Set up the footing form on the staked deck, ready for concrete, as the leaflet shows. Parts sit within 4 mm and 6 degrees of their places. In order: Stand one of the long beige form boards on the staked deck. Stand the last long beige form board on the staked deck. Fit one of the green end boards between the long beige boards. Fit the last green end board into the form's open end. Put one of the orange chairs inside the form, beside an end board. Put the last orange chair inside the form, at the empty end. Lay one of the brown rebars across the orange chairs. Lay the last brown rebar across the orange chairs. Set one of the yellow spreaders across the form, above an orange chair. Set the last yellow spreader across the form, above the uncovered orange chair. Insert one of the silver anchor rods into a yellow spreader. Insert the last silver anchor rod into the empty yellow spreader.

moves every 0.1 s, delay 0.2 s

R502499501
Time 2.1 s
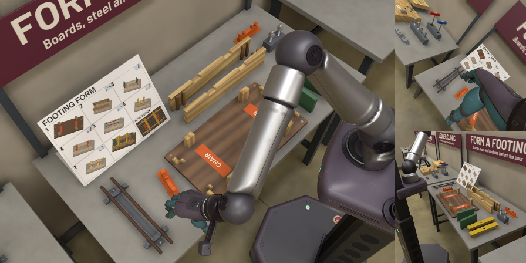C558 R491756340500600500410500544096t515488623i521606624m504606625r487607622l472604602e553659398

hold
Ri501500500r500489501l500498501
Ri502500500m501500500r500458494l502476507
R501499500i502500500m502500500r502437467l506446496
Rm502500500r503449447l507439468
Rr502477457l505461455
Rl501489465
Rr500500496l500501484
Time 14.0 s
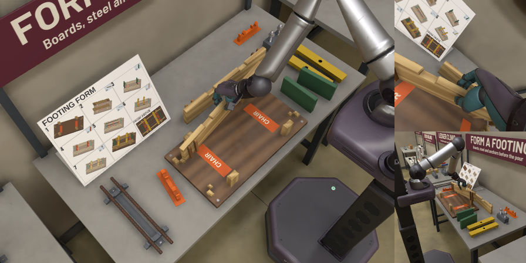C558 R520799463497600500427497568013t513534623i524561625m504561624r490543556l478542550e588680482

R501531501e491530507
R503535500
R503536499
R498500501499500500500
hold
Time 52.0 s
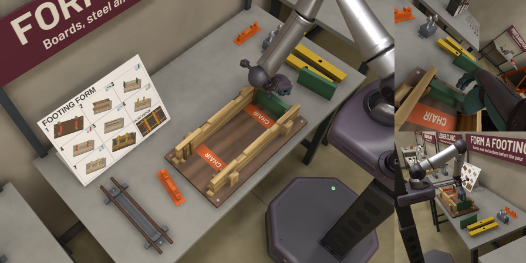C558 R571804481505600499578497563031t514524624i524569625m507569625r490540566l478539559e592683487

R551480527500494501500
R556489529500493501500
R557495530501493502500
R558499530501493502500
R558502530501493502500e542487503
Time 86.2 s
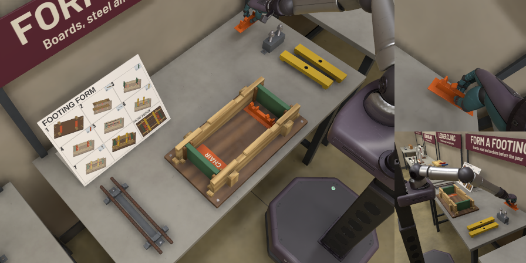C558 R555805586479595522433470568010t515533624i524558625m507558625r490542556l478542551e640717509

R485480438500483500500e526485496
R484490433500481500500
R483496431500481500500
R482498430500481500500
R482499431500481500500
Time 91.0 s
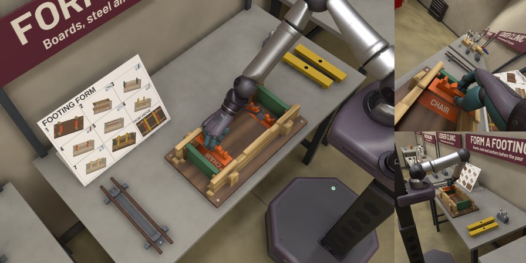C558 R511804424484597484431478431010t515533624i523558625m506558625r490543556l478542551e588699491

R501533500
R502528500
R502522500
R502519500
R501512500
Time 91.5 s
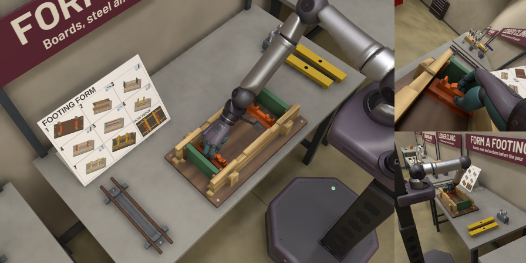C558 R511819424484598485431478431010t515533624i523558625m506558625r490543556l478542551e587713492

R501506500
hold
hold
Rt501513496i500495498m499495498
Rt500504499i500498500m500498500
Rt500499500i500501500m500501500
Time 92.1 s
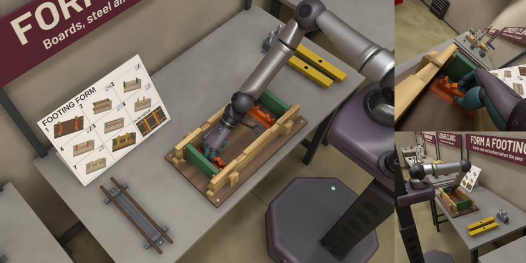C558 R511824424484598485431478431010t515533624i524558625m506558625r490543556l478542551e587719492

Rt500497500i499503500m500503500
Rt500495500i500505500m500505500
Rt500495500i500506500m500507500r500498503l501498503
R501499500t500498500i500504500m500505500r500499503l500499503
Rr500498506l501498505
Rr500500504l500499503
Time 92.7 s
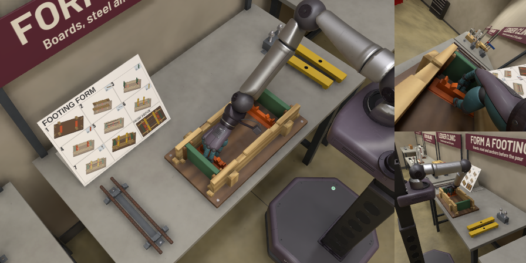C558 R511824424484598485431478431022t515527624i524564625m506564626r490542558l478541553e587719492

Rr500500504
Rr500500502l500500502
Rr500500502
R501497500r500500502
R501487500m500502500l501500502
R501473500r500499501
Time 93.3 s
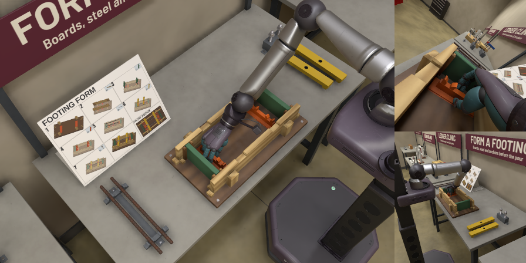C558 R511824424484598485431478431022t515528624i523565625m506565625r490541564l478540558e587719492

R501456499r500499501e498452494
R500444498e497440489
R492440493502500498500e489430476
R482443488503500497500m500499500e480430461
R467456479505500495500
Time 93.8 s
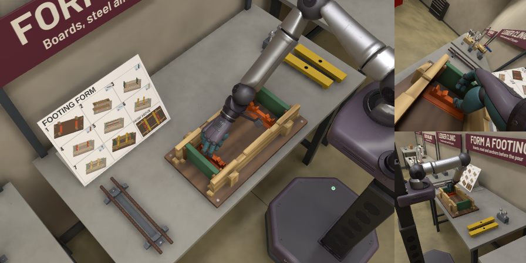C558 R511810424484598485431478431023t515528624i523565625m506567625r490540566l479539559e587707491

R454470471506501494500t500496500i500505500m500503500
R445484466507501493500m500504500
R441495464507501493500
R443509465507501493500
R448523467506501494500
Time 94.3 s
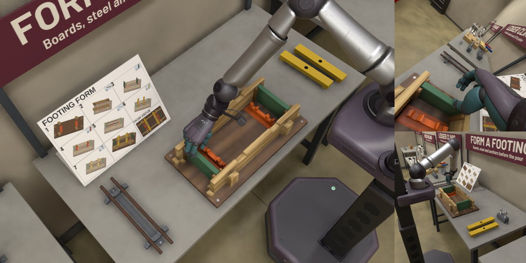C558 R495796415492599492429489430030t515525624i523569625m506569625r490540566l479539560e573683467

R460538473505501495500
R471549480504501497500
R484551488
R493545494
R498529498
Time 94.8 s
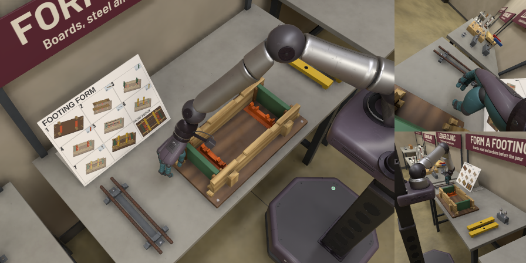C558 R476809404501600499428500431031t515524624i523570625m506570625r490540566l479539560e556692437

hold
R501504500
hold
hold
hold
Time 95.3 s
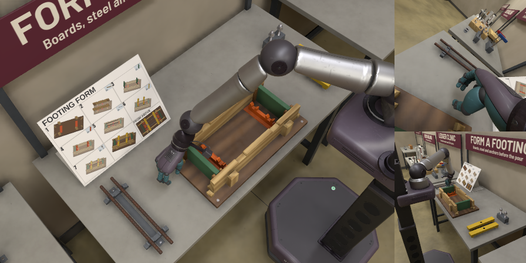C558 R475818403500600500428500431031t515524624i523570625m506570625r490540566l479539560e553703435

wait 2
B500507500
B500520500
B500534500
B501545500
B501551500
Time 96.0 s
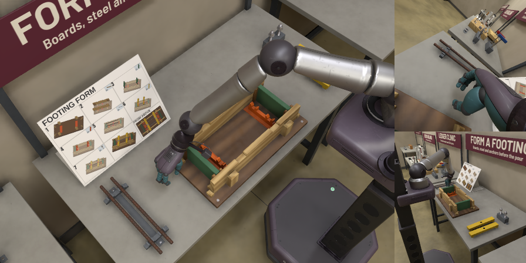C558 R473818401500600500428500431031t515524624i523570625m506570625r490540566l479539560e551704433

B501553500
B500550500
B500543500
R503498501500500500500 B500532500
B501519500
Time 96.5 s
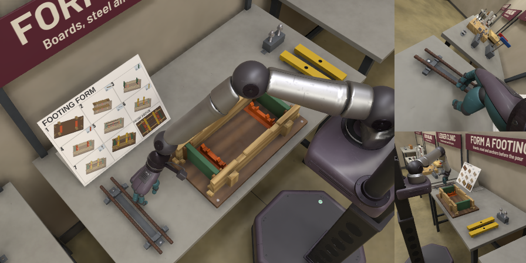C558 R453819383500600500428500431031t515524624i523570625m506570625r490540566l479539560e532704415

hold
hold
hold
hold
hold
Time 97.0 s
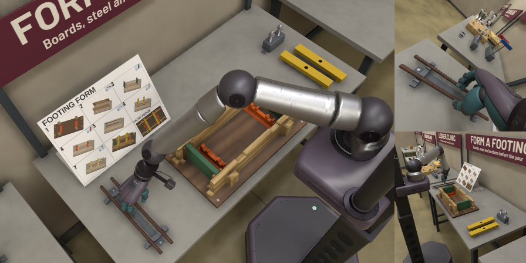C558 R447819377500600500428500431031t515524624i523570625m506570625r490540566l479539560e525703410

hold
hold
hold
R502509500
R501519500
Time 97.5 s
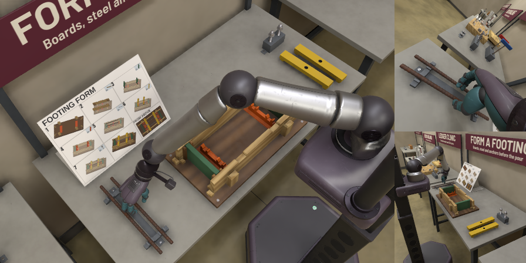C558 R447819377500600500428500431031t515524624i523570625m506570625r490540566l479539560e525704409

R502527500
R501525501500500501500
R502518500
R501509501
hold
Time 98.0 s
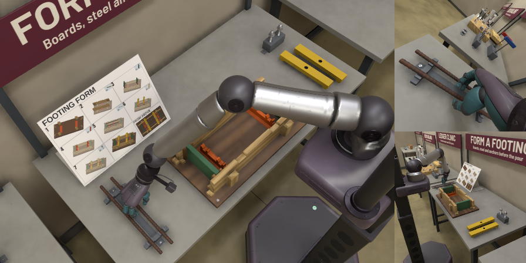C558 R447826377501600500428500431031t515524624i523570625m506570625r490540566l479539560e524710409

Rt500505500i500495500m500495500
hold
Rt500505500i500495500m500495500
Rt500504500i500495500m500495500
Rt500504500i500495500m500495500
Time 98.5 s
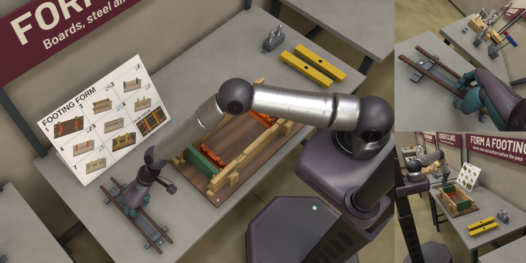C558 R447828377500600500428500431024t515527624i523566625m506566625r490540566l479539560e524712410

Rt500504500i500495500m500495500
Rt500504500i500495500m500495500
Rt500504500i500495500m500495500
Rt500504500i500498500m500499500
Rt501507498i499496499m500496498
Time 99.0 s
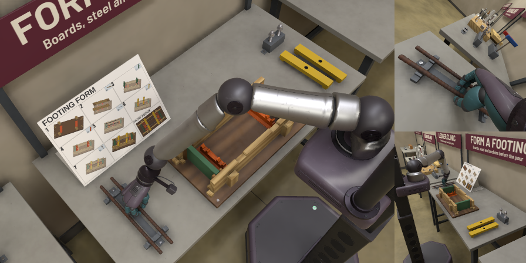C558 R447828377500600500428500431011t515533624i524560626m506559626r490540566l479539560e524712410

Rt502521492i498490496m499490495r500500497l500500498
Rt504532485i497484493m499484491
Rt503529486m499485492r500500497l501500497
Rm499484492r500500497
Rt503528488l501501498
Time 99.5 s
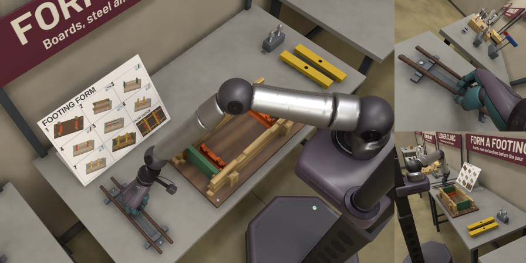C558 R447829377500600500428500431006t515536624i523557625m507557625r490540564l478540558e524712410

Rt503527488m498485493r500500497l500500498
Rt503526488i498486494m497486493r500500497l500500498
Rt502524490i498487495m497487494l500500498
Rt502523491i498488496m499488494r500501497l500501498
R502492500t502522492i498489496l500501498
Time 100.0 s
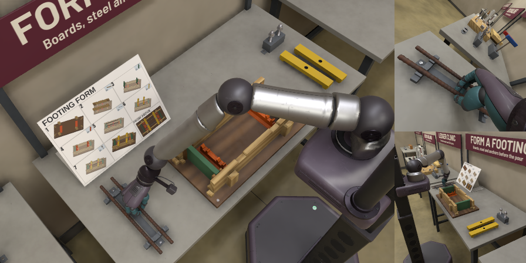C558 R447828377500600500428500431006t515536624i524557625m506557625r490540560l479540554e524712410

R502479500t502521492m500489495l500501498
R501461500t502520492i498490496r500501499
R501444500t502518493i497491496m498490495l500501499
R501432500t502517494m498490495r500501499
R502427500r499501499e513443490
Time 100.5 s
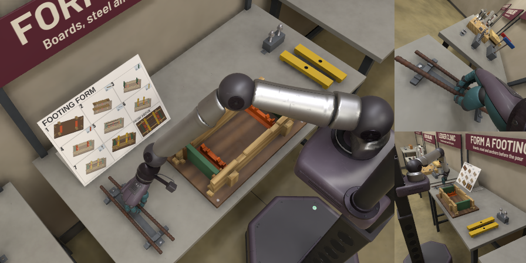C558 R447822377500600500428500431007t515535624i524557626m507557626r490541557l478541551e525708410

R504426502500502500500t502521492i498489496m499489495r499501499e516443490
R508427505499504500500t502523491i498488496e521443493
R517436514499508501500t502524490i498487495m499488494e526444504
R529451526497514503500r500501500e531449521
R539468536497520504500t502523491i498488495m499488494e535457540
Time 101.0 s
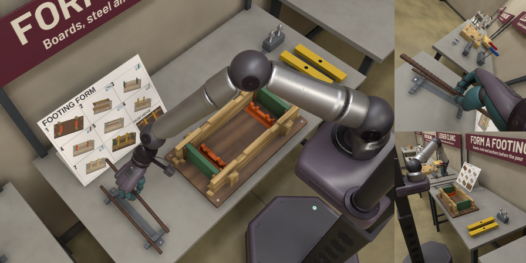C558 R448793378499600500426499433007t515535624i523557626m506557626r489542556l478542551e531685408

R545482541496523505500e537471559
R547491542497524505500
R548497542497524505500t502522492i499489496m500489495
R548498542498524505500
R548498542498524506500
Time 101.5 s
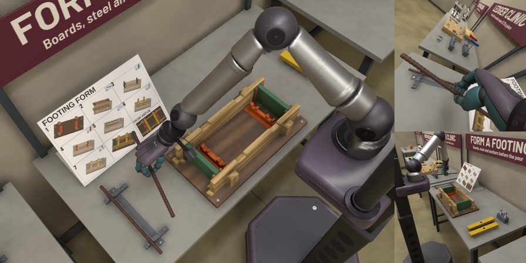C558 R463783392492600496410491457007t515535624i523557625m506557626r490543556l478542551e545668426

R547496541499524507500t502520492i498490496m499490494
R546496541499525507500t502519493i498491497m499490495
R546496541499525507500t502517494i498492497m499491495
R546497541500525507500e548525540
R546498541500524507500t501517494e547524534
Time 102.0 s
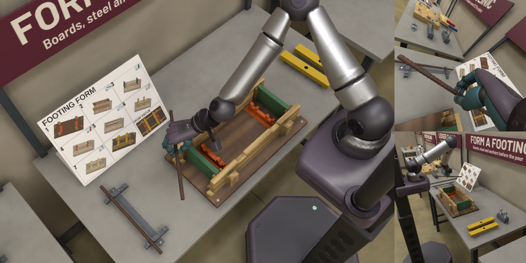C558 R482783410483599499402483490007t515535624i524557626m506557626r490543556l478542551e566679460

R546498541501524507500
R546498541501524507500
R546499540502525506500t501518493i498491497e538515518
R547501540502525506500
R546503540503525506500
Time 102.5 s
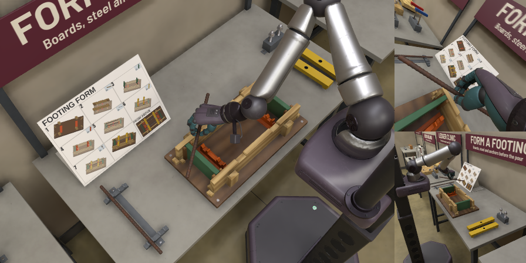C558 R500782427474596507407473524007t515535624i524557626m506557626r490543556l478542551e585687474

R546507540503524506500t502520492i499490496e530521511
R545513540504524505500m499490495e526527511
R544524538504523505500t502521492i498490496
R541536535504522504500t502522492
R533548529503518503500t502523491m500489495
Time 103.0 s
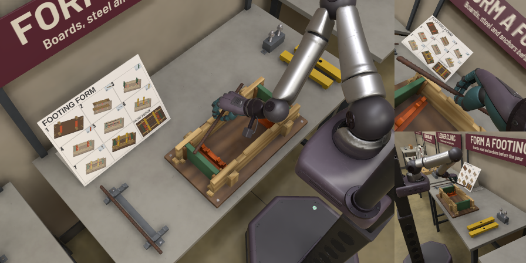C558 R518785444470593520423464553007t515535624i524556625m506557625r490543556l478542551e599695479

R523558520503513502500i498490496e498558506
R514560510502507501500
R507554503t502522492
R503540500
hold
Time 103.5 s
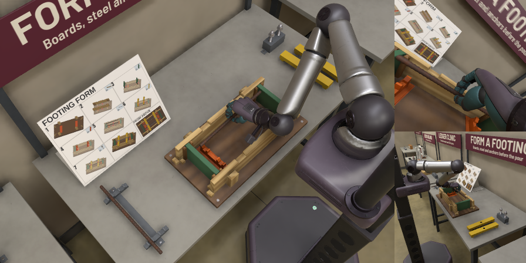C558 R529806454472591529437459566007t515535624i523557625m507557626r490543556l478542551e601716483

R501509499t502520492i498491496m498490495
Rt502520493i499491497
Rt502519493i499492497m499491496
Rt502521492i498491496m499490495
R501499500t502520492i498491496
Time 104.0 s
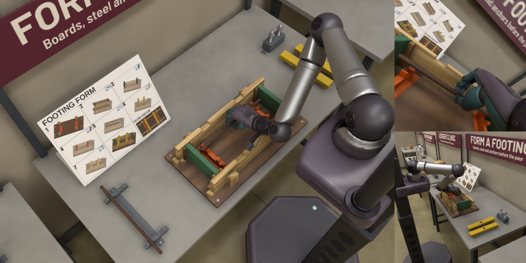C558 R529814454472591530437459566007t515535624i524557625m506557626r490543556l478542551e599724482

R500502500500501499500
R500505500501502499500t503522492i498490497e499509499
R500509500t502524490i498489496m500489494
R500511500t503525490i498488496m500488494
R501513500t502524490
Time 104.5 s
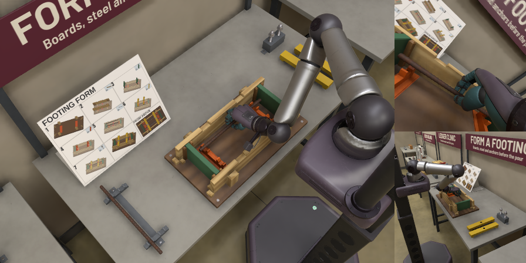C558 R529815455473591531437459566007t515535624i524557625m506557626r490543556l478542551e598725482

R501512499t502523491i498489496m499489495
R501508499t502522492i497491496
Rt502520492m498490495
Rt502519493i498492497m498491496
R501500499
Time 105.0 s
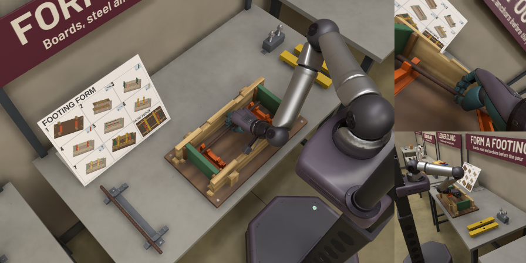C558 R529820455473591531438459567007t515535624i524557625m507557626r490543556l478542551e597730482

Rt502521492i499491497m499490495
hold
Rt501511497i499495499m500495498
Rt500499500i499500500m501500500
Rt500498500i500502500m500502500
Rt500496500i500504500m500504500
Rt500493499i500508499m499509499r500499502l500499501
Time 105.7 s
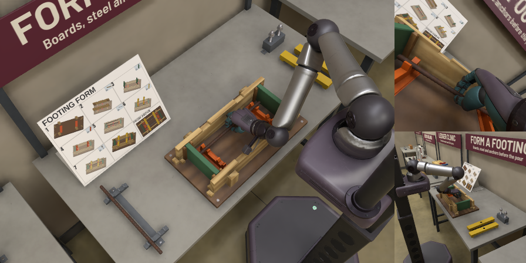C558 R529820455473591531438459567008t515534624i524558626m506558626r490543556l478542551e597730481

Rt500493500m500508499r500500504l501498505
Rt500497500m500504499r500499504l500499503
Rr501497504l501499505
Rr500498504l501499504
Rr500499505
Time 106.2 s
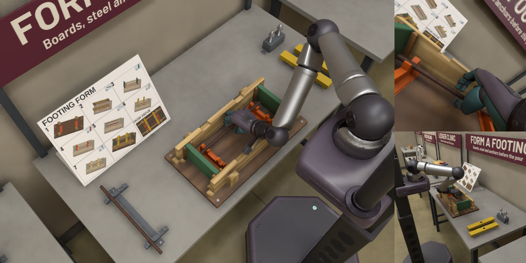C558 R529821455473591531438459567025t515527624i524566625m506567625r490542560l478540555e597730481

Rl500499502
hold
R500493500r500500501l500500501
R501482499
R499466498500499500500
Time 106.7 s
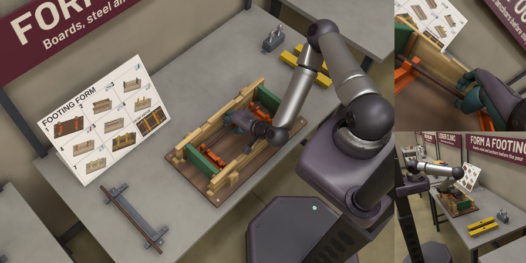C558 R529821455473591531438459567024t515527624i524566625m506566625r490540565l478539559e597730481

R496452495500497499500
R487450487499493498500
R475457475498487497500e492463499
R464470465497482497500t500496500i500504500m500504500
R458482459496478496500
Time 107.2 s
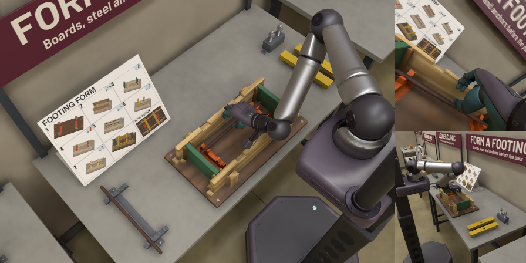C558 R527807453473592530435460565024t515527624i524566625m506566625r490540566l478539560e598719482

R456490457496477496500e469480492
R455495457496476495500e466482489
R455497457497477495500e465486488
R454498457497477495500e464486486
R454498456498477495500e463487484
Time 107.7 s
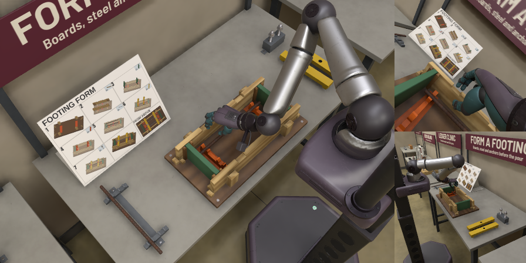C558 R511800437472594517417467545032t515524624i524570625m506570625r490540566l478539560e587709480

R455498457498477494500e462484481
R455498456498476494500e461483478
R455498457498476494500e460482474
R454499456499477494500e458482470
R454499456499477494500
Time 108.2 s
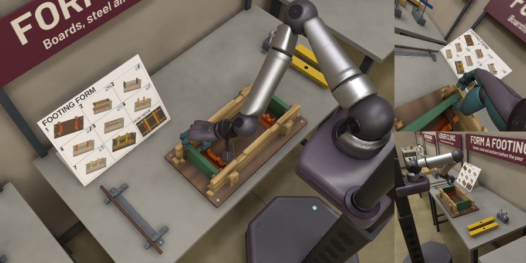C558 R492800420477597506404476517032t515524624i524570625m506570625r490540566l478539560e571703473

R454499456500477494500
R455498457500477495500
R455498457501477495500
R455498456501477495500
R454499456501477495500
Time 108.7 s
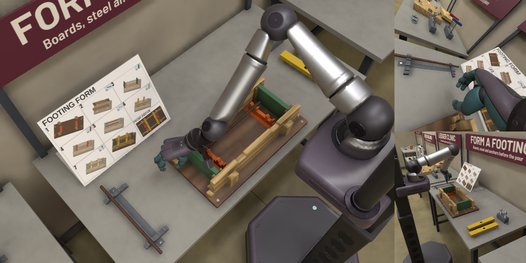C558 R472800401485599499402485484032t515524624i524570625m506570625r490540566l478539560e553694457

R454501455501477495500
R453504455502477495500
R454510455503477495500
R457519457503478496500
R463531462503480496500
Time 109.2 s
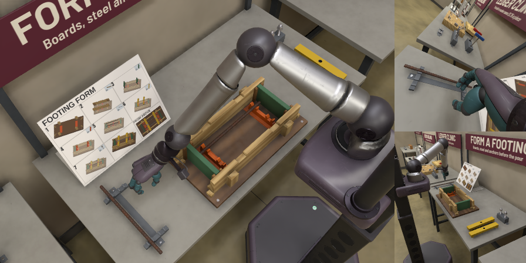C558 R453802384494600497412493453032t515524624i524570625m506570625r490540566l478539560e534686424

R473539471503485497500
R484541481502490498500
R493532490e493542486
R498519496e497524491
hold
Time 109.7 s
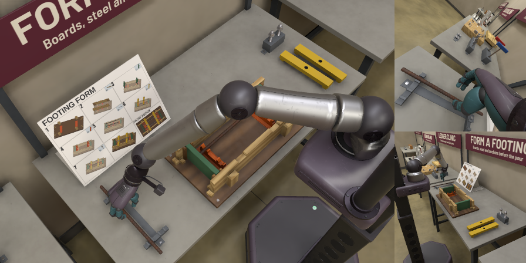C558 R439814370501600500427501432032t515524624i524570625m506570625r490540566l478539560e524705399

hold
hold
hold
R502509501500500501500
R502519502
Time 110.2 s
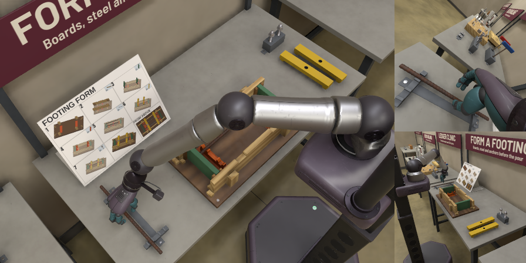C558 R438819368501600501428501431032t515524624i524570625m506570625r490540566l478539560e523710397

R503526502
R502525501
R502518500
hold
hold
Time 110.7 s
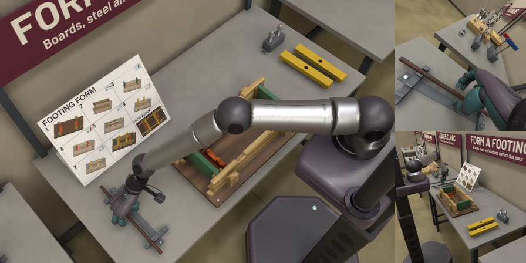C558 R438827369500600501428500431032t515524624i524570625m506570625r490540566l478539560e523717398

Rt500505500i500496500m500496500
hold
Rt500505500i500496500m500496500
Rt500504500i500496500m500496500
Rt500504500i500496500m500496500
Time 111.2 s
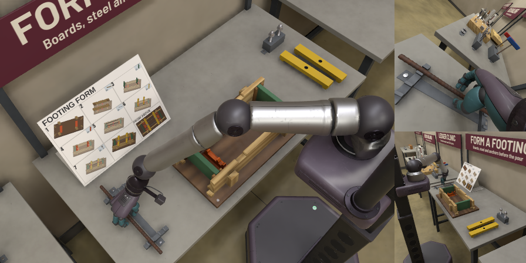C558 R438829369500600501428500431024t515528624i524567625m506567625r490540566l478539560e523719398

Ri500496500m500496500
Rt500504500i500496500m500496500
Rt500504500i500496500m500496500
Rt500504500i500496500m500496500
Rt500504500i500496500m500495500
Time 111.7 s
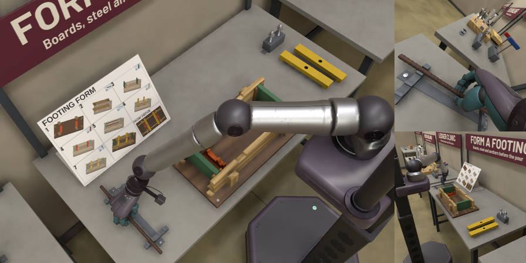C558 R438829369500600501428500431013t515533624i524561625m506561625r490540566l478539560e523719398

Rt501506498i499497499m500497499
Rt502521491i498490496m500491495r500500498l501500498
Rt504534483i497484493m499485491r500500497
Rt505534482i497483492m499484490l501500497
Rt505535481i497481491m499482490r500500497
Rr500500497l501500497
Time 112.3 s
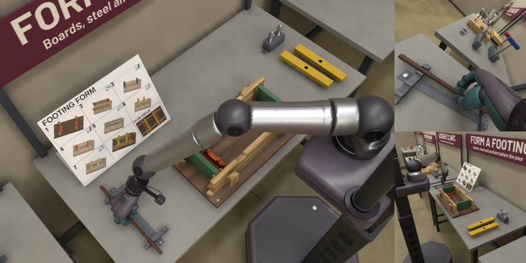C558 R438829369500600501428500431007t515537623i523559625m506559625r490540564l479539558e523719398

hold
Ri495482492r500500497l500500498
Rt504533482m500483491l500500498
Rt504532484i496483493r500501497l500500498
hold
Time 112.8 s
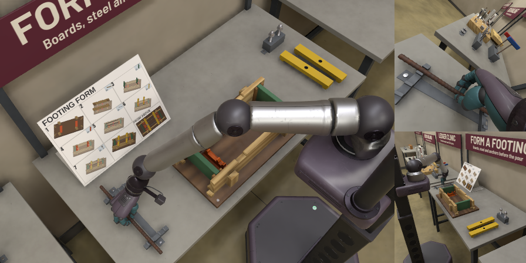C558 R438829369500600501428500431006t515538623i523558625m504558625r490540560l479539554e523719398

Rt506533483i498482492l500501499
R502498500m505483491r500501499l500501499
hold
Rt505532484r499501499l500501499
Rt504531484m497484492r499501499
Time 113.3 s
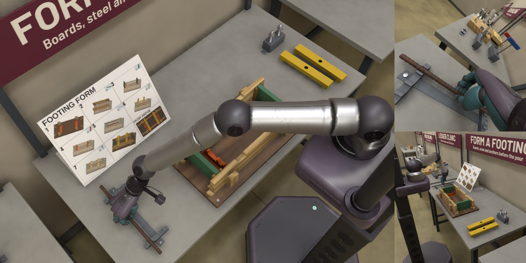C558 R438829369500600501428500431006t515537623i522558625m506558625r490541557l479540552e523719398

Rt503530486i498484494m496485493l500501499
Rt503529487i498485494m496486493r500501499
R501491500t503528487
R501479501t503527488i498485494m498486493
R501462501t504526488i499486494
